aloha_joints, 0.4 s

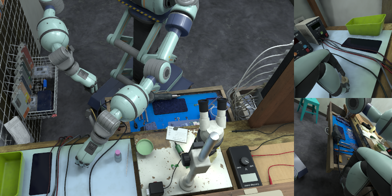R joints 83 11 -89 69 114 -65 -58, 543 75 90, 0 -1 -100, -31 95 0, 0, tips 21 44 80, 17 48 125, 6 44 74, -10 40 66. L joints 65 14 -18 39 30 -64 11, 794 270 79, 2 -23 -97, -99 -13 1, 9, tips 15 -29 123, 16 -64 124, 7 -43 73, -10 -40 66. Torso joints 259. Camera 1011 662 1103, -48 -29 -83, -59 80 6
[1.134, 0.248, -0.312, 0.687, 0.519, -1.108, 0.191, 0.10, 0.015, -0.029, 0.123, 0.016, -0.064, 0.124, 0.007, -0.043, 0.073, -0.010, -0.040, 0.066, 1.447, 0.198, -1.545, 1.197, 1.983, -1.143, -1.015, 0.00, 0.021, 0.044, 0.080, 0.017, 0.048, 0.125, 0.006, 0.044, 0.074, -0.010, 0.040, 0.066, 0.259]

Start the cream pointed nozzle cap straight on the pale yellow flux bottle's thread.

[1.132, 0.246, -0.311, 0.673, 0.519, -1.095, 0.185, 0.19, 0.015, -0.024, 0.124, 0.015, -0.070, 0.125, 0.006, -0.043, 0.075, -0.010, -0.040, 0.067, 1.446, 0.197, -1.545, 1.196, 1.983, -1.143, -1.015, 0.00, 0.021, 0.044, 0.081, 0.017, 0.049, 0.125, 0.006, 0.044, 0.074, -0.010, 0.040, 0.066, 0.259]
